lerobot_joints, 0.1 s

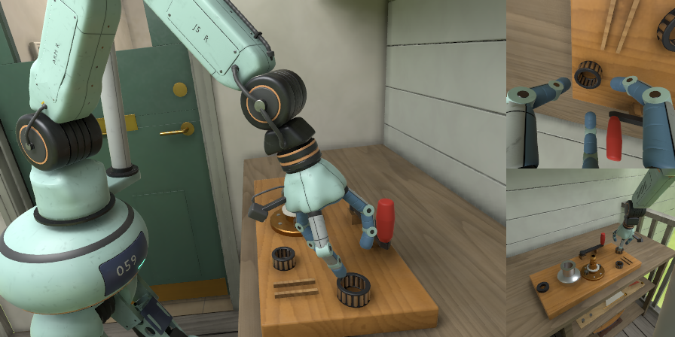R joints 5 24 107 3 21 -97, 545 -48 114, 34 -2 -94, 0 100 -2, 62, tips 0 -39 147, 34 19 147, -34 19 146. Torso joints 267. Camera 587 -465 414, -36 87 -34, 93 34 -11
{"j1.pos": 5.1, "j2.pos": 24.2, "j3.pos": 106.6, "j4.pos": 3.0, "j5.pos": 20.8, "j6.pos": -97.5, "grip.pos": 43, "thumb_x.pos": 0.0, "thumb_y.pos": -38.7, "thumb_z.pos": 146.6, "index_x.pos": 33.8, "index_y.pos": 19.2, "index_z.pos": 146.8, "middle_x.pos": -33.8, "middle_y.pos": 19.2, "middle_z.pos": 146.5, "t1.pos": 266.9}

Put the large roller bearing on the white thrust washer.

{"j1.pos": 5.5, "j2.pos": 24.6, "j3.pos": 106.4, "j4.pos": 3.0, "j5.pos": 20.2, "j6.pos": -97.6, "grip.pos": 43, "thumb_x.pos": 0.0, "thumb_y.pos": -39.2, "thumb_z.pos": 146.5, "index_x.pos": 33.6, "index_y.pos": 19.1, "index_z.pos": 146.7, "middle_x.pos": -34.4, "middle_y.pos": 19.8, "middle_z.pos": 146.5, "t1.pos": 266.9}
